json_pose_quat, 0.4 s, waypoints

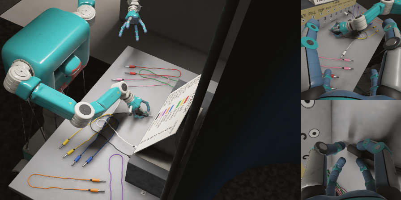R 521 97 23, 67 21 -71, -69 54 -49, 33, tips 0 -23 123, 23 0 123, 0 24 123, -23 0 123. L 291 350 298, 42 -82 -39, -23 -51 83, 126, tips 0 73 123, 73 0 123, 0 -73 123, -73 0 123. Base. Camera 889 -1085 1513, -19 64 -74, 90 42 13
{"right": {"position": [0.521, 0.097, 0.023], "rotation": [0.368, -0.471, 0.797, -0.088], "gripper": 0.033, "thumb": [0.000, -0.023, 0.123], "index": [0.023, 0.000, 0.123], "middle": [0.000, 0.024, 0.123], "ring": [-0.023, 0.000, 0.123]}, "left": {"position": [0.291, 0.350, 0.298], "rotation": [0.494, 0.834, 0.007, 0.248], "gripper": 0.126, "thumb": [0.000, 0.073, 0.123], "index": [0.073, 0.000, 0.123], "middle": [0.000, -0.073, 0.123], "ring": [-0.073, 0.000, 0.123]}, "base": [0.000, 0.000, 0.000]}

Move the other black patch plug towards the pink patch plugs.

{"right": {"position": [0.521, 0.096, 0.022], "gripper": 0.009, "thumb": [0.000, -0.010, 0.120], "index": [0.007, 0.000, 0.117], "middle": [0.000, 0.007, 0.117], "ring": [-0.007, 0.000, 0.118]}, "left": {"rotation": [0.493, 0.834, 0.007, 0.248]}}
